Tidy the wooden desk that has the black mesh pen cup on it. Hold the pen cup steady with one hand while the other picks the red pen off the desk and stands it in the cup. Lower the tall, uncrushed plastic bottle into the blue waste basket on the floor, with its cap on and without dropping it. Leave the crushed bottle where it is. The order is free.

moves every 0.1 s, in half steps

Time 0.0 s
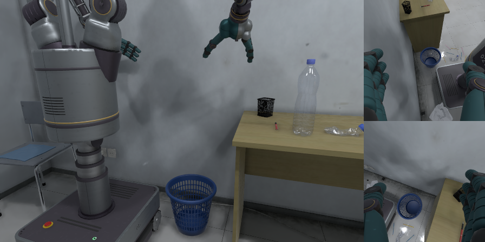C516 R561502570496566575600502504202t500381732i537616735m500616735r463616735e496356507 L402500643571563467452509413202t500620732i537383734m500383734r463383734e306351623

R496496498 L496498498
R498500499 L498500499
R498508499e504516500 L498510499e501514503
R496522498e502528501 L496522498e502526501
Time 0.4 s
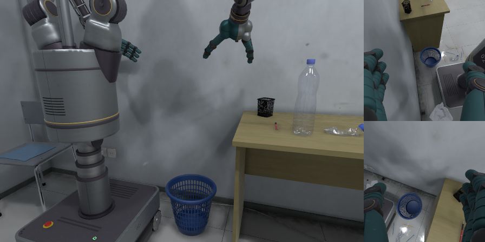C516 R561503570496566575600502504202t500381732i537616735m500616735r463616735e496356507 L402502643570563467451508413202t500620732i537383734m500383734r463383734e306352623

R496534498e502542501 L496536498e502540501
R496542498e504548500 L496542498e502546505
R496552498e512554498 L496552498e504552512
R498548499e509550499 L496548498e503550510
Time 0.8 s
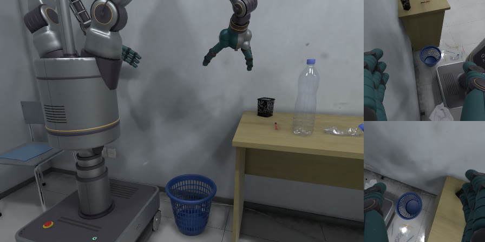C516 R561514570495566575600502505202t500381732i537616735m500616735r463616735e497366507 L402512643571562467451508413202t500620732i537383734m500383734r463383734e307361624

R498540499e504546500 L498544499e502546505
R497536497e502544501 L498538499e502542501
R497536497e502542501 L497536497e501542498
R498538499e502544501 L496538498e500542500
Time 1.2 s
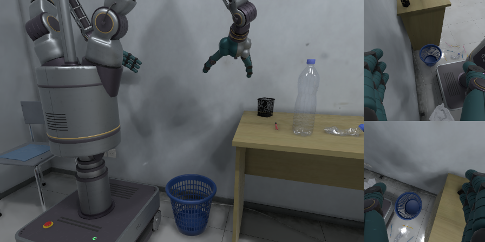C516 R561523570496566575600502504202t500381732i537616735m500616735r463616735e497375507 L402520643571562467451508413202t500620732i537383734m500383734r463383734e306370625

R498538499e502544501 L496540498e502544501
R496540498e502546501 L498542499e503546503
R496538498e502546501 L498540499e502544501
R498536499e502544501 L496538498e502544501
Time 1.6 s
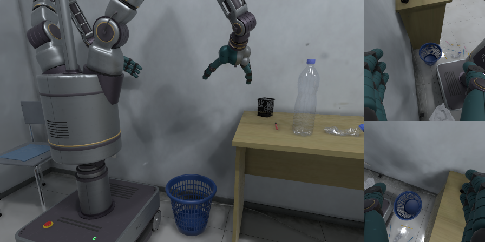C516 R561532570496566575600502504202t500381732i537616735m500616735r463616735e497384507 L402530643571562467451508413202t500620732i537383734m500383734r463383734e306379625

R498536499e503544499 L496538498e502542501
R498538499e503544499 L496540498e502542501
R496540498e504546500 L498542499e501544503
R496538498e502544501 L498540499e502544501
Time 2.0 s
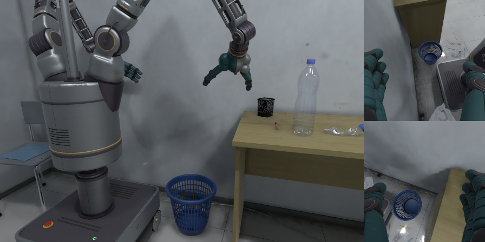C516 R561540570496566575600502504202t500381732i537616735m500616735r463616735e497393507 L402539643571563467452508413202t500620732i537383734m500383734r463383734e306388625

R496532498e497542501 L498532499e500540496
R498520499e495534502 L496520498e500530489
hold
hold
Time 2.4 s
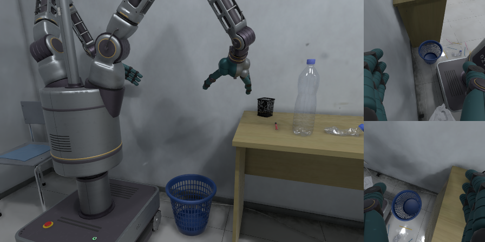C516 R561544570496566575600502504202t500381732i537616735m500616735r463616735e495399507 L402542643571562467452508413202t500620732i537383734m500383734r463383734e306394623

hold
hold
hold
R505488487498506499500t500502500i500498500m500498500r500498500
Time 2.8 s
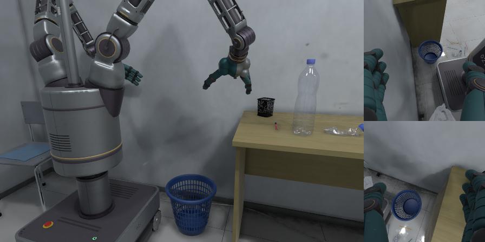C516 R561544570496566575600502504202t500381732i537616735m500616735r463616735e496399507 L402542643571563467452508413202t500620732i537383734m500383734r463383734e306394623

R514476476496512500500t500507500i500493500m500493500r500493500
R524464462493518501500t500512500i500489500m500489500r500489500
R528458458493520501500t500511500i500489500m500489500r500489500
R532458455492522503500t500509499i500489499m500489499r500489499 L498498499
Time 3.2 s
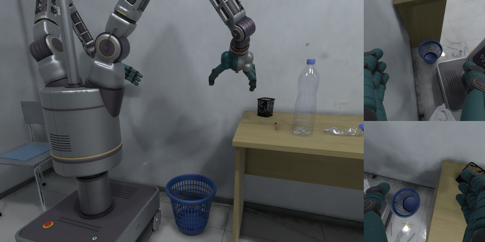C516 R567538562505570572600503491183t500393732i537604735m500604735r463604735e490394507 L402542643571563467452508413202t500620732i537383734m500383734r463383734e306394623

R534458453492522503500t500507499i500489499m500489499r500489499
R536458454492522503500t500506500i500489500m500489500r500489500
R537458457491522505500t500506500i500488500m500488500r500488500
R537458457491522505500t500507500i500487500m500487500r500487500
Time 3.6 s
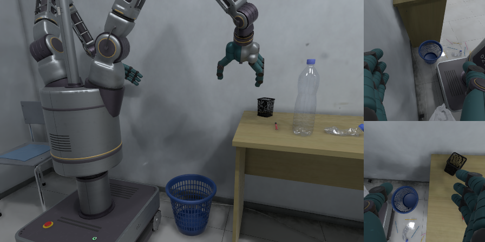C516 R575530553513574566596506474161t500400732i537590735m500590735r463590735e483390507 L402542643571563467452508413202t500620732i537383734m500383734r463383734e306394623

R535458456491522505500t500508500i500488500m500488500r500488500
R536458454492522503500t500509500i500488500m500488500r500488500
R533458455492522503500t500509499i500488500m500488500r500488500
R534458453492522503500t500510499i500488500m500488500r500488500
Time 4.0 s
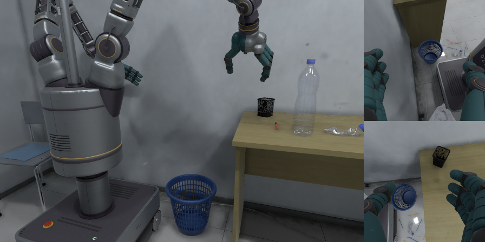C516 R584522543520578559591508458136t500410732i537575734m500575734r463575734e478387507 L402542643571563467452508413202t500620732i537383734m500383734r463383734e306394623

R536458454492522503500t500511500i500488500m500488500r500488500
R536458454493522501500t500511500i500488500m500488500r500488500
R535460456493522501500t500511500i500488500m500488500r500488500
R535458456493524501500t500512500i500488500m500488500r500488500
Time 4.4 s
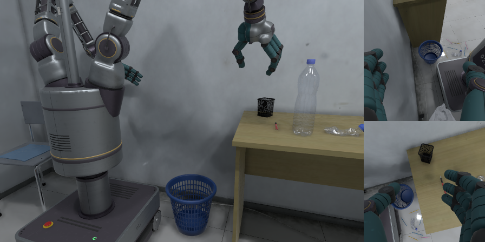C516 R592514534527582551582508444111t500422732i537561734m500561734r463561734e475385507 L402542643571563467452508413202t500620732i537383734m500383734r463383734e306394623

R534458453495524502500t500512500i500488500m500488500r500488500
R536460454495524502500t500511500i500488500m500488500r500488500
R536462454493524501500t500512500i500488500m500488500r500488500
R538462455494524500500t500512500i500490500m500490500r500490500
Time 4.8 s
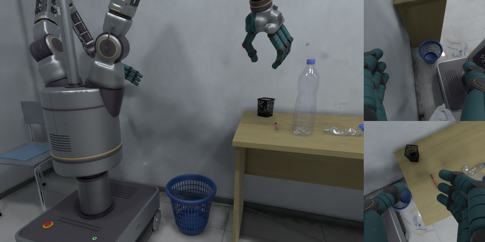C516 R600507524533585542571507430084t500435732i537547735m500547735r463547735e473384507 L402542643571563467452508413202t500620732i537383734m500383734r463383734e306394623

R538462455494524500500t500512500i500495500m500495500r500495500
R539464453495524502500t500512500i500497500m500497500r500497500
R542466455495522502500t500512500
R544470455493522501500t500512500
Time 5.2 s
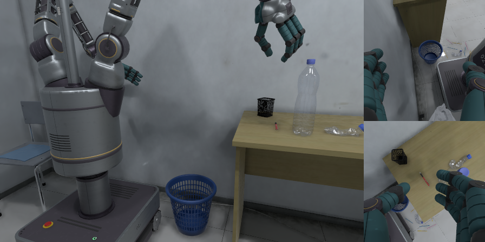C516 R610500514537587533558506419066t500448732i537543734m500543734r463543734e474385507 L402542643571563467452509413202t500620732i537383734m500383734r463383734e306394623

R544472455493524501500t500502500i500498500m500498500r500498500
R544472455493524501500t500506498i500495499m500495499r500495499
R545474454493524501500t500504500i500499500m500499500r500499500
R547478454493524501500t500506499i500499500m500499500r500499500
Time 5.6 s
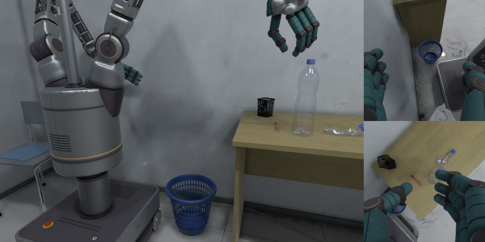C516 R620496505539589522543503410057t500454731i537540734m500540734r463540734e479387508 L402542643571563467452509413202t500620732i537383734m500383734r463383734e306394623

R548480457493522501500t500500501i500502501m500502501r500502501
R541484463494520500500t500500501
R531488472496516500500
R516492483i500501500m500501500r500501500
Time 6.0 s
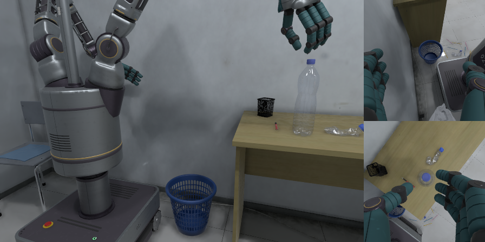C516 R628494498539591514531501405058t500455732i537541735m500541735r463541735e486391509 L402543643571563467452509413202t500620732i537383734m500383734r463383734e306394623

hold
hold
R496496500499500497500
hold
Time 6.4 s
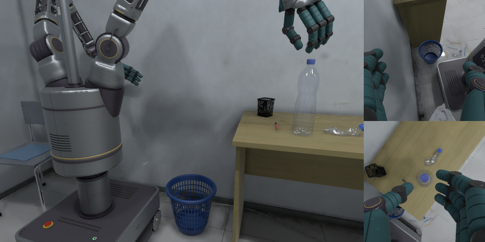C516 R628494497540591513531500405058t500455732i537542735m500542735r463542735e486391509 L402542643571563467452508413202t500620732i537383734m500383734r463383734e306394623

hold
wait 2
R494494498
R494492498
R494492498
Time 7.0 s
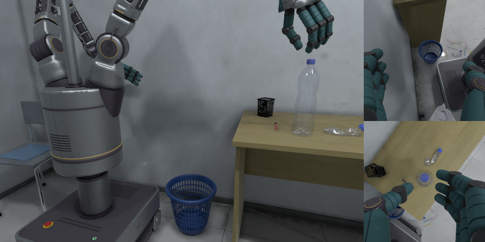C516 R628493497540591513531500405058t500455732i537542735m500542735r463542735e486391509 L402542643571563467452508413202t500620732i537383734m500383734r463383734e306394623

hold
hold
R498498499t500501500i500499500m500499500r500499500
R503506499t500503499
R506520500t500505498i500497499m500497499r500497499
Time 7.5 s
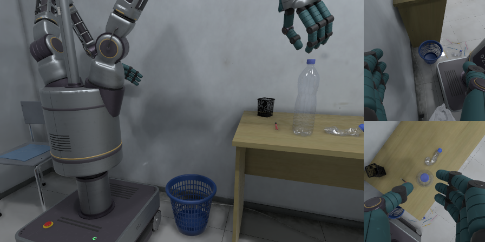C516 R628494497540591513531500405057t500456732i537541735m500541735r463541735e486391509 L402542643571563467452508413202t500620732i537383734m500383734r463383734e306394623

R510532502t500505500i500495500m500495500r500495500
R512538503t500502500i500498500m500498500r500498500
R514534503i500499500m500499500r500499500e519516495
R512532503t500501500i500499500m500499500r500499500
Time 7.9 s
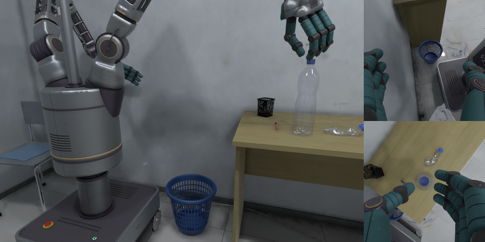C516 R631502498540591513531500405050t500459732i537538735m500538735r463538735e490394509 L402543643571563467452508413202t500620732i537383734m500383734r463383734e306394623

R510528502t500504499i500498499m500498499r500498499
R511526505t500501500i500499500m500499500r500499500
R509522504t500503500i500498500m500498500r500498500
R506516502t500504499i500498500m500498500r500498500
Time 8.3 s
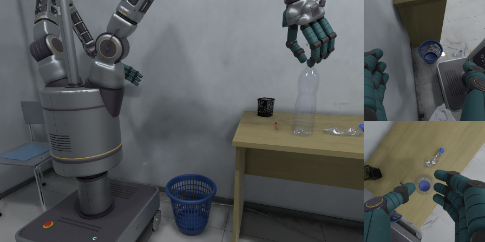C516 R634508499540591513531500405047t500461731i537537734m500537734r463537734e494397508 L402542643571563467452508413202t500620732i537383734m500383734r463383734e306394623

R503506499t500499500i500500501m500500501r500500501
Ri500501500m500501500r500501500
Rt500497501i500501500m500501500r500501500
Rt500501501i500497500m500497500r500497500
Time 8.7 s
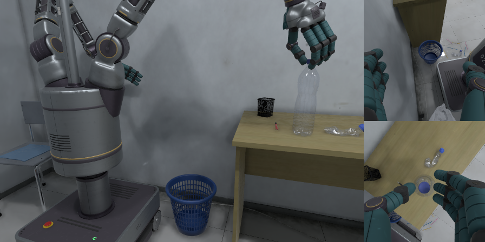C516 R635510499540591513531500405047t500461731i537537735m500537735r463537735e495398508 L402542643571563467452508413202t500620732i537383734m500383734r463383734e306394623

Rt500508501i500491500m500491500r500491500
Rt500511500i500488500m500488500r500488500
Rt500512500i500488500m500488500r500488500
Rt500512500i500489500m500489500r500489500
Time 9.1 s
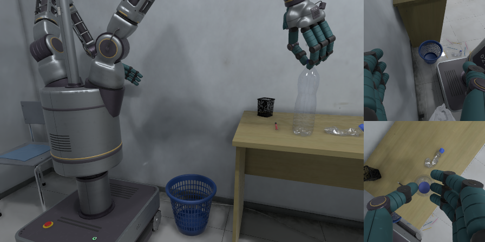C516 R635510499540591513531500405028t500470732i537526735m500527735r463526735e495398508 L402542643571563467452508413202t500620732i537383734m500383734r463383734e306394623

Rt500502499i500500499m500499499r500500499
Rt500503498i500501499m500498498r500501499
Rt500504497i500502499m500496497r500502499
hold
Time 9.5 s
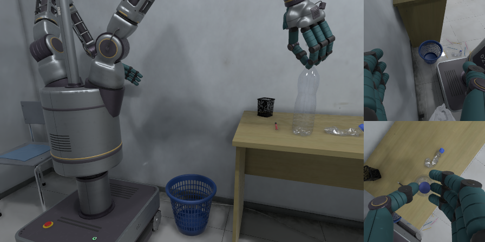C516 R635510499540591513531500405027t500472731i537524734m500527735r463524734e495398508 L402543643571563467452508413202t500620732i537383734m500383734r463383734e306394623

Rt500506498i500498499m500494498r500498499
Ri500498500r500498500
Rt500505499
Rm500493498
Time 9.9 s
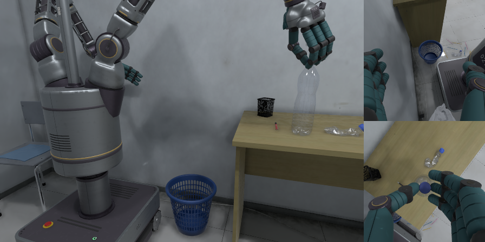C516 R635510499540591513531500405026t500473731i537522734m500527735r463522734e495398508 L402542643571563467452508413202t500620732i537383734m500383734r463383734e306394623

R496494498 Lt500497500i500503500m500503500r500503500
R496484498i500499500r500499500 Lt500491500i500509500m500509500r500509500
R496470498 Lt500488500i500512500m500512500r500512500
R496454498 Lt500489500i500511500m500511500r500511500
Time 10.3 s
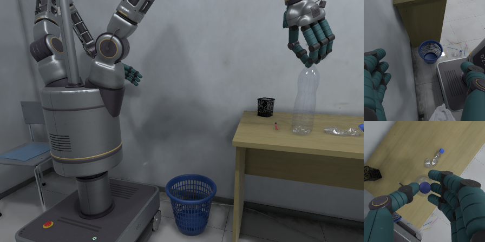C516 R635507499540591513531500405026t500473731i537522734m500527735r463522734e494397508 L402542643571563467452508413191t500612732i537392735m500392735r463392735e306394623

R493440501 Lt500492500i500511500m500511500r500511500
R480422507499494497500 Lt500493500i500511500m500511500r500511500
R462408515499486497500 Lt500494500i500511500m500511500r500511500
R433414527499480497500 L496498498t500493500i500511500m500511500r500511500
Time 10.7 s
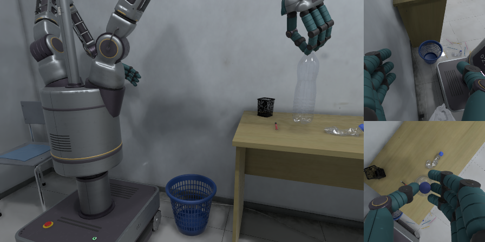C516 R631493501541590514535499406026t500473731i537521734m500527735r463521734e487392509 L402543643571563467451508413169t500602732i537405735m500405735r463405735e306394623

R412432535499480497500 Lt500493500i500511500m500511500r500511500
R398458543501480498500 Lt500492500i500511500m500511500r500511500
R394472543502478501500 Lt500492499i500511500m500511500r500511500
R393486545503478503500 Lt500491499i500511500m500511500r500511500
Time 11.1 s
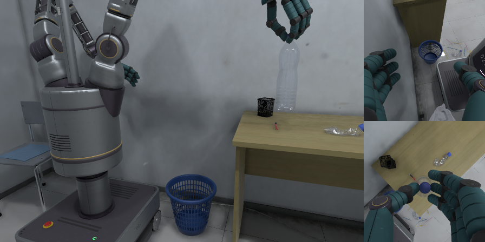C516 R612483509542589519548497412026t500473731i537521734m500527735r463521734e468381508 L402543643571562467451508413147t500594733i537419735m500419735r463419735e306394623

R393494545503478503500 Lt500491499i500512500m500512500r500512500
R391504544505476504500 Lt500490500i500512500m500512500r500512500
R391510544505476504500 Lt500489500i500512500m500512500r500512500
R394520543505476504500e442486500 Lt500489500i500505500m500505500r500505500
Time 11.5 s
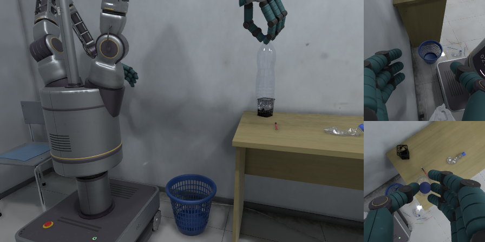C516 R590484518539588527561497421026t500473731i537521734m500527735r463521734e450375506 L402543643571562467451508413122t500583732i537433735m500433735r463433735e306394623

R395526546505474504500 Lt500489500i500505500m500505500r500505500
R398536543504474506500 Lt500489500
R402542544504474506500 Lt500489500
R407554542504474506500 Lt500499500i500502500m500502500r500502500
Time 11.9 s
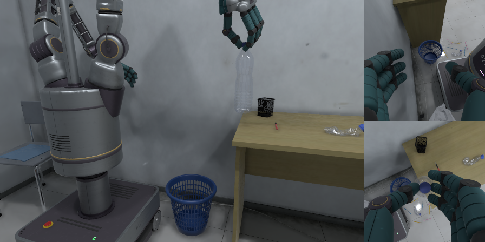C516 R570491528533588535574499433026t500473731i537521734m500527735r463521734e437373505 L402543643571563467451508413106t500571732i537437735m500437735r463437735e306394623

R412562542504474506500 Lt500494500i500504500m500504500r500504500
R419570540505474504500 Lt500496500i500500499m500500499r500500499
R423576540505474504500 Li500502500m500502500r500502500
R430582538502476505500 Lt500498500i500498500m500498500r500498500
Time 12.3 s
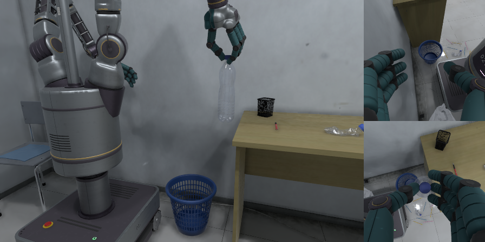C516 R553506537525587543585501447026t500473731i537521734m500527735r463521734e434373502 L402543643571563467451508413099t500566732i537439734m500439734r463439734e306394623

R435586536500478504500
R443590535500478504500
R447592534501480503500
R451594534501482503500
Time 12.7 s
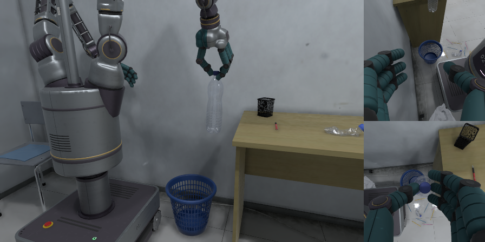C516 R540525545516587546592503461026t500473731i537521734m500527735r463521734e443375501 L402543643571563467452508413100t500566732i537438735m500438735r463438735e306394623

R454596533499484502500
R459598533497484501500
R461598532497486501500
R463600532497486501500
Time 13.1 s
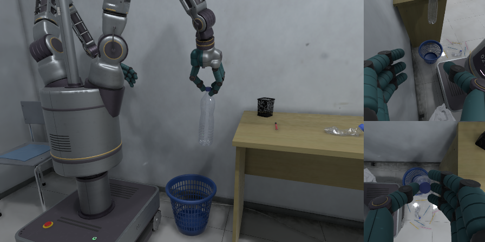C516 R532546552510587548596504473026t500473731i537521734m500527735r463521734e459379505 L402543643571563467452509413100t500566732i537438735m500438735r463438735e306394623

R464600531497488501500
R464600531498488499500
R466600529496488498500
R467602532496490498500e603558538
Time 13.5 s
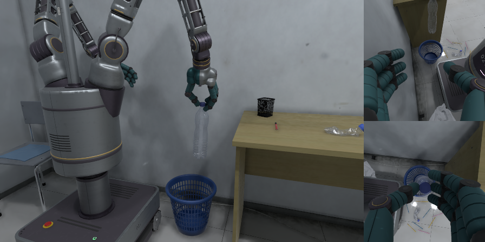C516 R525568559504588547598505483026t500473731i537521734m500527735r463521734e481387515 L402543643571563467452509413100t500566732i537438735m500438735r463438735e306394623

R469602533496490498500
R470602531496492498500
R472600532497492497500
R472600532497492497500
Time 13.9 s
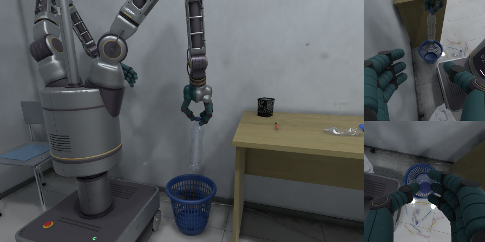C516 R518591566501589545599504490026t500473731i537521734m500527735r463521734e502403522 L402543643571563467452509413100t500566732i537438735m500438735r463438735e306394623

R473600530495492496500m500492498
R473602530495492496500
R475604529496492494500
R482604523498492495500
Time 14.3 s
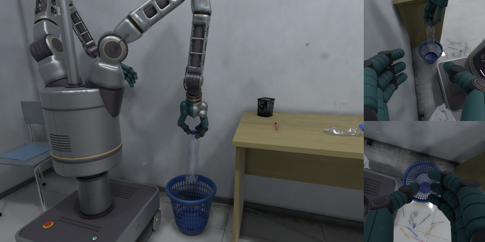C516 R512613572499590543600503497026t500473731i537521734m500527735r463521734e519423535 L402543643571563467452509413100t500566732i537438735m500438735r463438735e306394623

R489604515499494493500
R496604505498498495500e549618559
R499604502e544618546
R501604498e537618537
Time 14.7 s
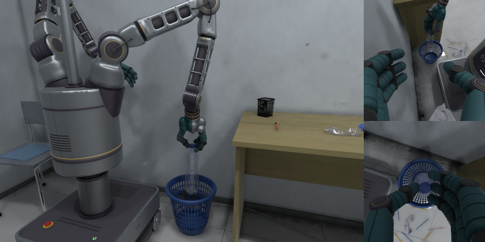C516 R511636574499590543600501500026t500473731i537521734m500527735r463521734e530448546 L402543643571563467452509413100t500566732i537438735m500438735r463438735e306394623

R500604500e530620532
R502604501e524618527
R503602499e517614527
R503602499e512610522
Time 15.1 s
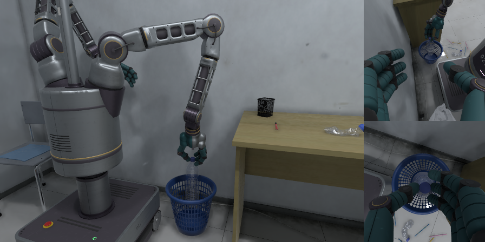C516 R511659574499590543600501500026t500473731i537521734m500527735r463521734e535472551 L402543643571563467452509413100t500566732i537438735m500438735r463438735e306394623

R500602500e508608518
R500602500e502610516 Le502502505
R500600500e497608514
R501582498e494588508
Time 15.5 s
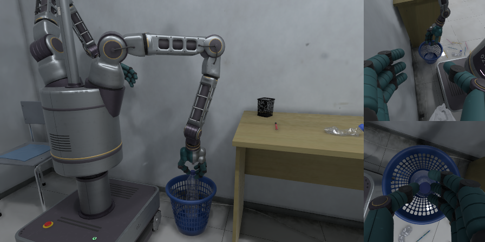C516 R511681575499590543600501500026t500473731i537521734m500527735r463521734e536495552 L402543643571563467452509413100t500566732i537438735m500438735r463438735e306394623

R501562498e493568506
R503542499e493548506
R500532500
R500514500
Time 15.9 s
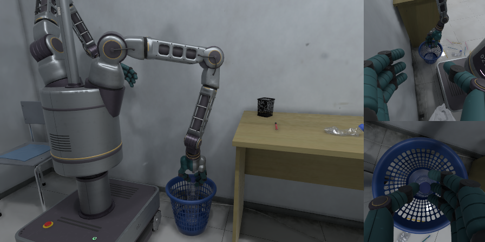C516 R511693574500590543600500500026t500473731i537521734m500527735r463521734e535506552 L402543643571563467452509413100t500566732i537438735m500438735r463438735e306394623

hold
hold
hold
hold
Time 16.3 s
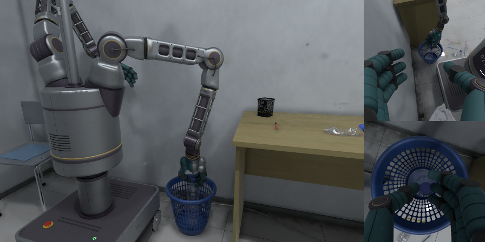C516 R511693574500591542600500499026t500473731i537521734m500527735r463521734e535507553 L402543643571563467452508413100t500566732i537438735m500438735r463438735e306394623

hold
R500496500 L496496498
R502496501 L496494498
hold
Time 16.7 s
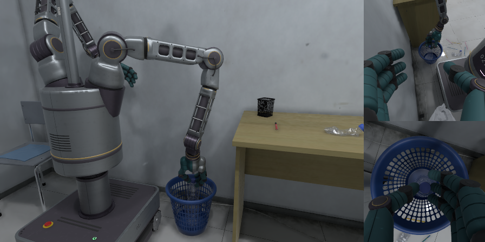C516 R511693575500591542600500499026t500473731i537521734m500527735r463521734e535507553 L402542643571563467452508413100t500566732i537438735m500438735r463438735e306394623

L497496497
hold
hold
R498500499
